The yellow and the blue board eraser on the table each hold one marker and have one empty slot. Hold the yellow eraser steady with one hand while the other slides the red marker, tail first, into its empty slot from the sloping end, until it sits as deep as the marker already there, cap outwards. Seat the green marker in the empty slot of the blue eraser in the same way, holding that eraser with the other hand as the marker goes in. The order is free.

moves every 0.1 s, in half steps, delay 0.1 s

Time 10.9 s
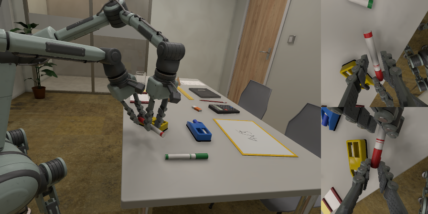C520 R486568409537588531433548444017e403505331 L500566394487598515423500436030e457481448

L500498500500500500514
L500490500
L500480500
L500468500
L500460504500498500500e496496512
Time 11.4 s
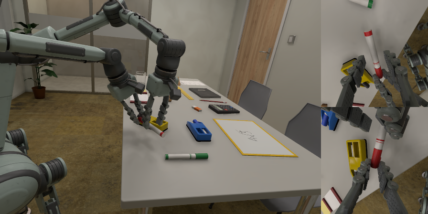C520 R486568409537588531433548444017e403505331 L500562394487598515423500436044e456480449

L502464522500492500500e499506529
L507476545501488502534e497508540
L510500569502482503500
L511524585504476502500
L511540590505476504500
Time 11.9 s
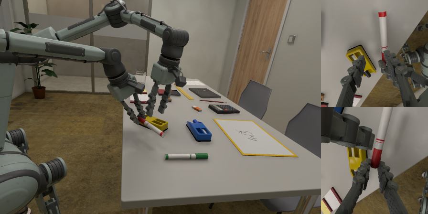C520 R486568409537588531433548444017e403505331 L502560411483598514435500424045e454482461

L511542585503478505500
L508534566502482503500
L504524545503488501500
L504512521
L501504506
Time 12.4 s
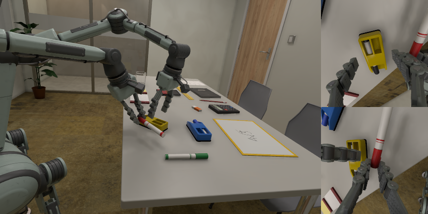C520 R486568409537588531433548444017e403505331 L504567425480597514444500417078e453487470

L500502500500500500500
hold
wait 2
L499506498
L499514498
L502524499
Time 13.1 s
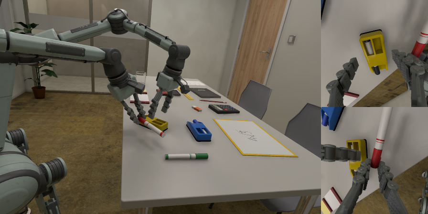C520 R486568409537588531433548444017e403505331 L504569424480597514444500417078e454488469

L502532499
L500536500
L500534500500498500460
L500526500500498500460
L499518498500500500460
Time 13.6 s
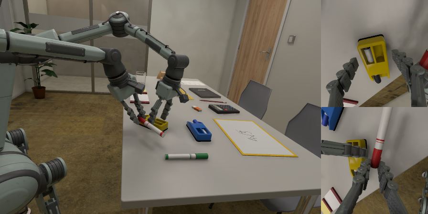C520 R486568409537588531433548444017e403505331 L504577424479597514445500416078e456491468

hold
L500502500500500500460
L500500500500500500460
L500500500500500500490
L500500500500500500490
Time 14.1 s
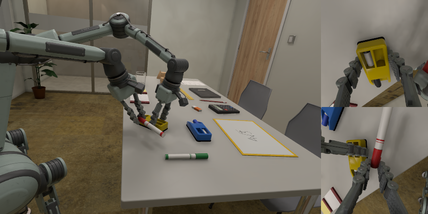C520 R486568409537588531433548444017e403505331 L504578424479597514445500416056e456491468

L500500500500500500490
hold
hold
L500490500
R500498500 L500480500
R496494505501498497500 L502466499
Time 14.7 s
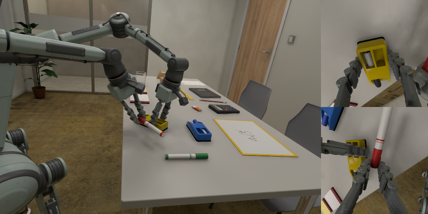C520 R486568409537587531433548444017e403505331 L504575424479597514445500416055e455490468

R491490515501496497500 L504456495
R477482535502490496500 L519456481
R462472557506486494500 L539462464500502500500
R450466574509482492500e495476503 L553476448
R443466583511478491500 L560490441
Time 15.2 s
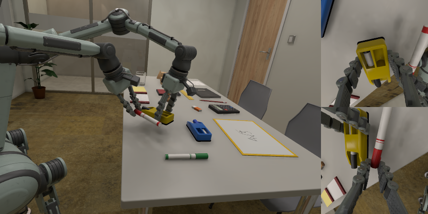C520 R478562421538584539442554439017e402501331 L512566417479597514444500417055e458488458

R445474582511478491500 L551498449
R452484575512480493500 L536502463
R468494555508484495500 L519502481
R485506533505490497500
R501510513503494498500 L503500501
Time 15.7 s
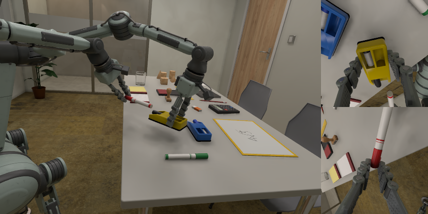C520 R467558438536578551456562436017e403501334 L520566408479597514444500417055e462492444

R514514496
R516514488 L500500500500502500500
R512510490
hold
R503502498
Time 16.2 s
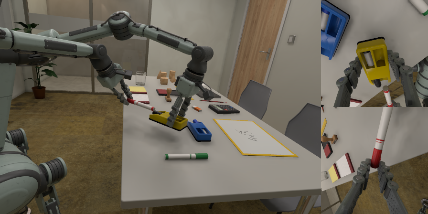C520 R471561437535578552457563436017e403505333 L520566408480597514444500417055e462492445

hold
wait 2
R500502500
R503506501501502502500
R506512501
R509516499500502500500
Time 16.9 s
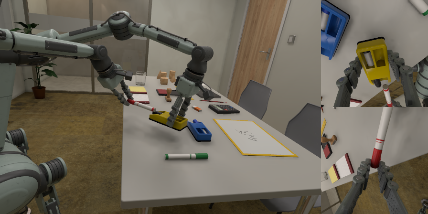C520 R471562437535578552455563436017e404506334 L520566408480597514444500417055e462492445

R513516494502502499500
R512514490
R513510487
R515506486
R518504487
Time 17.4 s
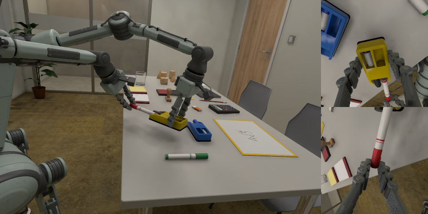C520 R475566435536577553455564437017e404509333 L520566408480597514444500417055e462492445

R518500487
R518500487
R519500486
R522498486
R524498485
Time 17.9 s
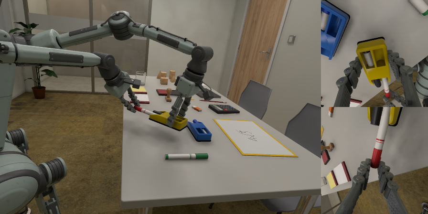C520 R481566430536577552455564437017e404512333 L520566408480597514444500417055e462492445

R522500486
R522500486
R522498486
R522498486
R520498487500502500500
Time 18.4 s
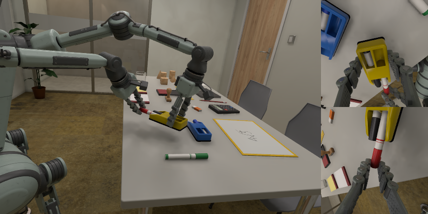C520 R486566427536577553455563437017e405515334 L520566408480597514444500417055e462492445

R520498490
R518496491500500500500
R514496492501500502500
R512498493
R512500493
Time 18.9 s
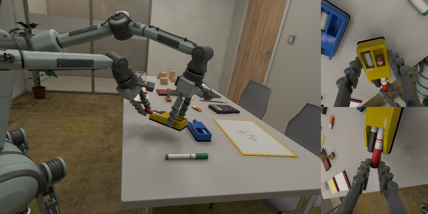C520 R491565424535577553453563438017e405516336 L520566408479597514444500417055e462492444

R510500494
R508498495
R505498497
R503500498
hold
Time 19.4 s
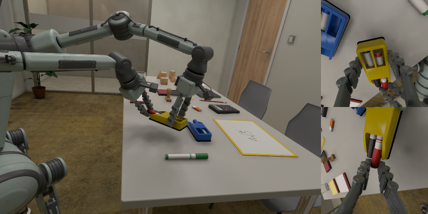C520 R493565422535577553453563438017e405517336 L520566408479597514444500417055e462492444

hold
hold
R500498500500498500510
hold
hold
hold
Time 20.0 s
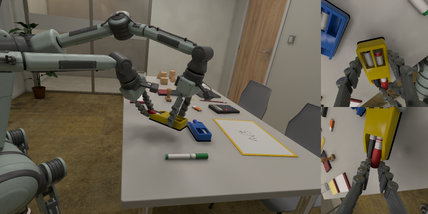C520 R493565422535577553454563438019e405517337 L520566408479597514444500417055e462492444

hold
hold
R497502502e498506497
R492502505e500506496
R489502509
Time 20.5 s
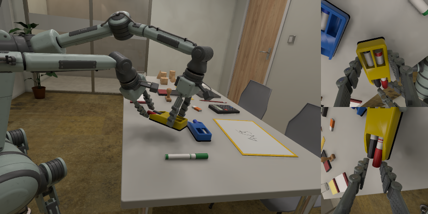C520 R492566423535577553454563438027e405518336 L520566408480597514444500417055e462492445

R486500511
R485504510500500500473
R488502507
R492500505
hold
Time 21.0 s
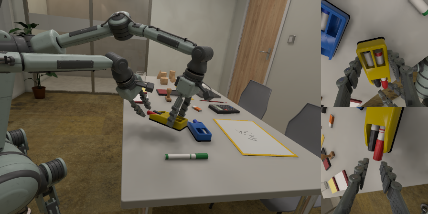C520 R489566425535577553454563438024e405517335 L520566408480597514444500417055e462492445

hold
R503502498
R507500496
R508500495
R509500492
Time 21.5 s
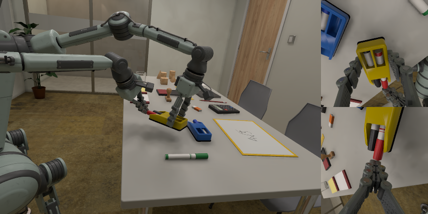C520 R490566425535577553454563438000e405517335 L520566408480597514444500417055e462492445

R512500490
R514500492
R512500493
R509500492
R506500494
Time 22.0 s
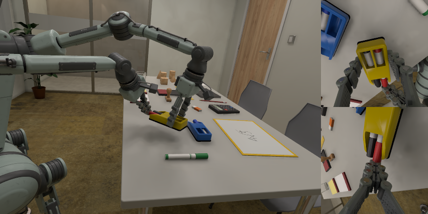C520 R493566422535577553454563438000e405519336 L520566408480597514444500417055e462492445

R503500498500502500500
hold
hold
R498496501
R492492505
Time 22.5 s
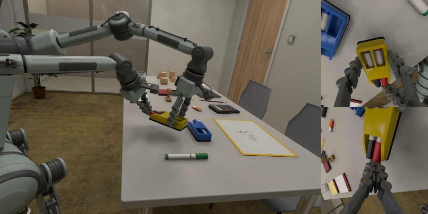C520 R493566422535577553453563438000e405518336 L520566408480597514444500417055e462492445

R482486509 L495500503
R475482509 L489498509
R464480492 L473498529500498500500
R453480470500500500540 L456502546
R445486447500500500540e474470417 L443506557
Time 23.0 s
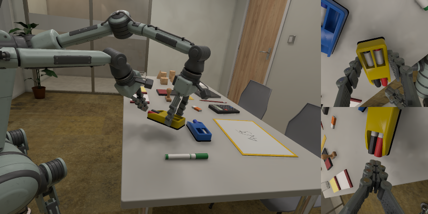C520 R486562422535577553453563438000e403513327 L516566413480597514444500417055e459489455

R442494430500498500540 L441510556
R446500425501498502540 L454520543501498502500
R454504434499500503540 L474526526
R471506457499500503530 L490532511
R486504478 L498534504
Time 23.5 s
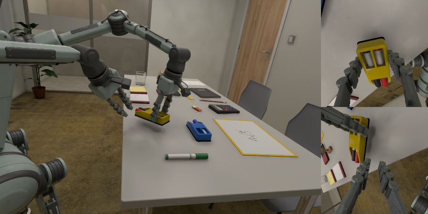C520 R472561404536577553453564438041e395509307 L504572424480597514445500417055e454489469

R495504492 L500532500
L500524500
L500516500
L500508500499500498522
L500502500
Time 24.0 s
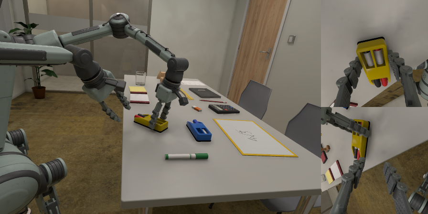C520 R471561402535577553453563438044e394510306 L504578424480597514445500417055e455491468

hold
hold
hold
hold
hold
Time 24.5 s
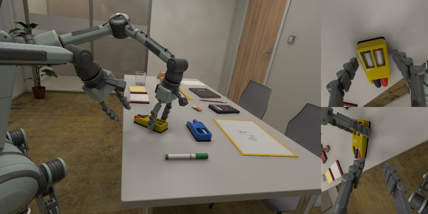C520 R471561402535578553453563438044e394510306 L504578424480597514445500417078e455491469

hold
L500490500
L500480500
L500466500
L501458494500498500500
L505452478498490497500
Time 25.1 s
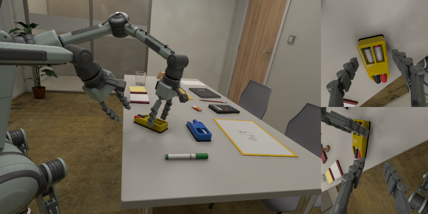C520 R471561402535578553453563438044e394510306 L504573424480597513445500416078e454489469

L512456459495482492466
L520466433492472486500
L526478413490462480500
L532490397491456475500
L534496389492452472500
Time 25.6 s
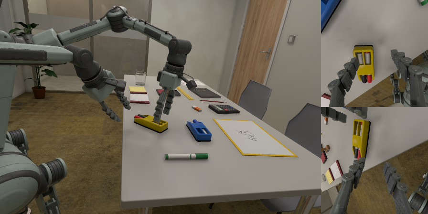C520 R471561402535578553453563438044e394510306 L509563407491600504469501405065e455484460

L533504387494452471500
L533510394496454472500e510490425
L528512409498460475500e512504433
R500500500 L524514429499468479500e513514445
L515512455500480486500e508512464
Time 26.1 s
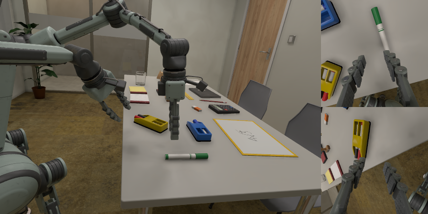C520 R471561402535578553453563438044e394509306 L518565379514599502511501401044e458482440

L507506477500490493500
L504502491
L501500497499500498500
L500500500
hold
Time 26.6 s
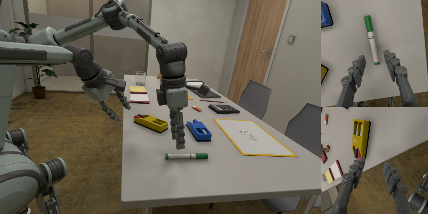C520 R471561402535578553453563438044e394509306 L519566374519598504518500402044e458483438

L501502502
L501508502
L500516500
L500526500
L500536500
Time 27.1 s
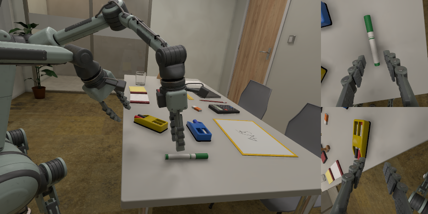C520 R471561402535577553453563438044e394509306 L519570374519598504518500402044e459484437

L500540500
L501538502500500500460
L500528500500500500460
L498518501500500500460
L500508500
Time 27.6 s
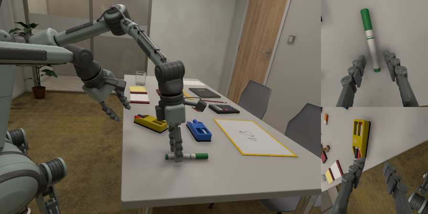C520 R471561402535578553453563438044e394509306 L519579374519598504518500402041e461488436

hold
L500500500500500500464
hold
hold
hold
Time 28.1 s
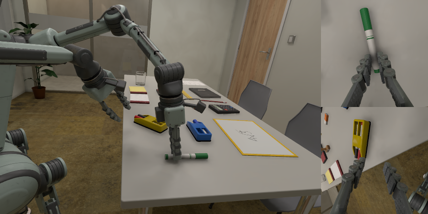C520 R471561402535577553453563438044e394509306 L519579374519598504518500402014e461488436

L500500500
hold
hold
R505498492496494500500 L500492500
R510494482489486505500 L500480500
R516488469478474507500 L500466500
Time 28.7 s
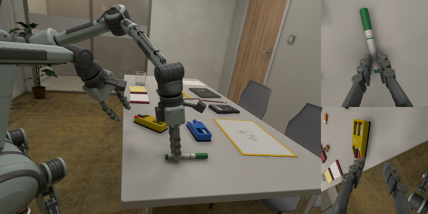C520 R472561401533579552455561435044e395509307 L519578374519598504518500402014e460487437

R525484456469464507500 L500456500500502500500
R530484443461454506500 L500456500500508500500
R533484437456448502500 L501462502500516500500
R537486434454444498500 L499476503500524500500
R538488436454444494500 L499490503500534500500
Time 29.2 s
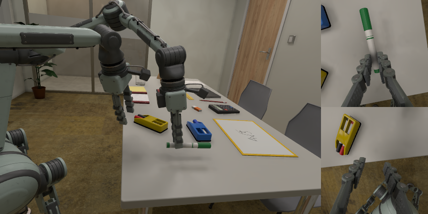C520 R481556385510596527492528404044e402505325 L519567375520598501506500400014e459484440

R534492441459450488500 L499498503500544500500
R530494450467458485500 L497500502500552500500
R521496466476472489500 L497500502500560500500
R512498481486484492500 L499500506500568500500
R505500490492492495500 L496500505500574500500
